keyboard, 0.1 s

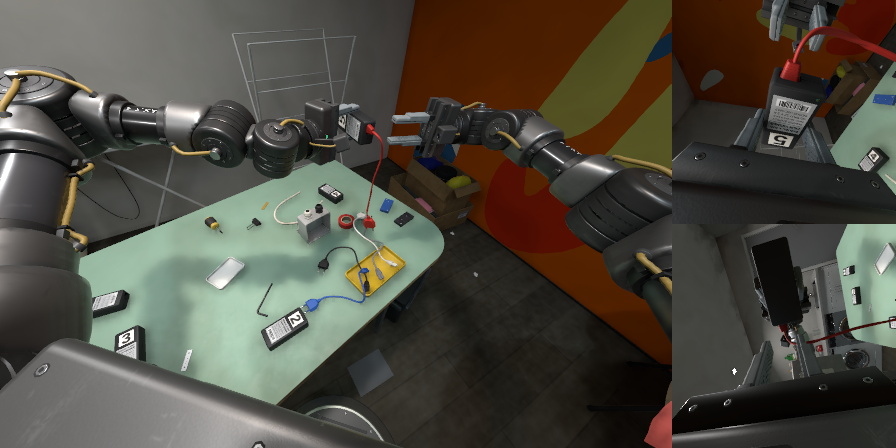R 125 198 459, -95 -8 -29, -7 100 -4, 32. L 34 202 510, 65 8 75, -8 100 -4, 50. Base. Head 14 46. Camera 613, 0 72 70, 100 0 0

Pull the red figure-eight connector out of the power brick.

L> x10
